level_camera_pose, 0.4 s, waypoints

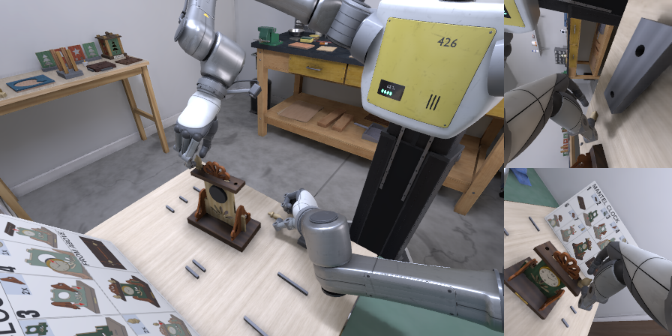R -133 343 471, -22 97 -1, -36 -9 -93, 15, tips 16 29 122, 18 73 124, 7 47 80, -11 44 71. L 67 515 457, -59 68 43, -51 9 -85, 16, tips 16 -28 122, 18 -73 124, 7 -47 80, -11 -43 71. Base. Camera 539, -1 61 79, 100 2 0
R467586368478597499464491407015t500500500i500500500m500500500r500500500 L517629364441568543449509415016t500500500i500500500m500500500r500500500 B500500500

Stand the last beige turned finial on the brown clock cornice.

L513633367440568543449509415017t500501500m500501499
